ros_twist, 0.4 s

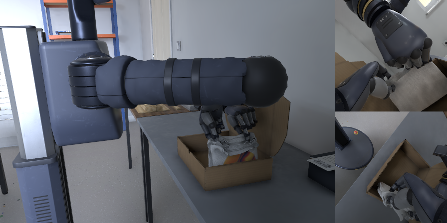R 402 -115 133, 8 -58 -81, 9 82 -57, 0, tips 12 39 124, 16 55 124, 6 45 63, -10 43 56, -22 42 51. L 508 -118 133, 9 -58 -81, 10 82 -57, 0, tips 12 -37 123, 16 -58 125, 7 -45 63, -10 -43 56, -22 -42 51. Base. Camera 73 -804 433, 25 94 -25, 96 -26 -4

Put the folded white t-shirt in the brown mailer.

right_twist: {linear: {x: 0.002, y: 0.077, z: -0.053}, angular: {x: 0.17, y: -0.01, z: 0.02}}
right_gripper: {position: 0.000}
right_thumb: {thumb_x: 0.000, thumb_y: 0.000, thumb_z: 0.000}
right_index: {index_x: 0.000, index_y: 0.000, index_z: 0.000}
right_middle: {middle_x: 0.000, middle_y: 0.000, middle_z: 0.000}
right_ring: {ring_x: 0.000, ring_y: 0.000, ring_z: 0.000}
right_little: {little_x: 0.000, little_y: 0.000, little_z: 0.000}
left_twist: {linear: {x: 0.001, y: 0.075, z: -0.053}, angular: {x: 0.16, y: 0.01, z: 0.03}}
left_gripper: {position: 0.000}
left_thumb: {thumb_x: 0.000, thumb_y: 0.000, thumb_z: 0.000}
left_index: {index_x: 0.000, index_y: 0.000, index_z: 0.000}
left_middle: {middle_x: 0.000, middle_y: 0.000, middle_z: 0.000}
left_ring: {ring_x: 0.000, ring_y: 0.000, ring_z: 0.000}
left_little: {little_x: 0.000, little_y: 0.000, little_z: 0.000}
cmd_vel: {linear: {x: 0.000, y: 0.000}, angular: {z: 0.000}}
